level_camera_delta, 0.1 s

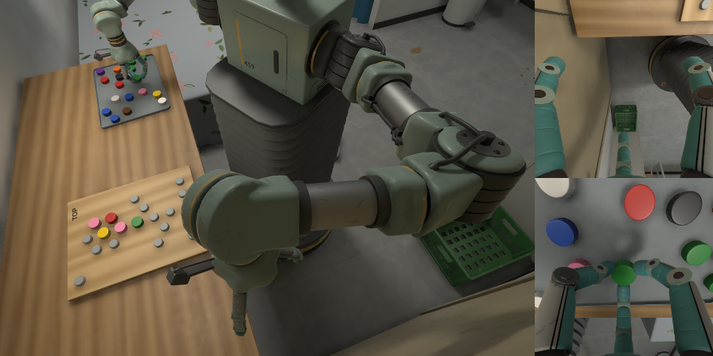R -548 755 953, 0 100 0, 17 0 98, 26, tips 0 -21 146, 18 11 146, -18 10 146. L -44 496 120, 0 100 0, -75 0 66, 142, tips 0 82 147, 71 -41 147, -71 -41 147. Base. Camera 1574, -3 85 53, 100 4 0

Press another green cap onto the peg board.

R515464461500496500485t500510496i488493494m512493494 L500500500500500500500 B500500500
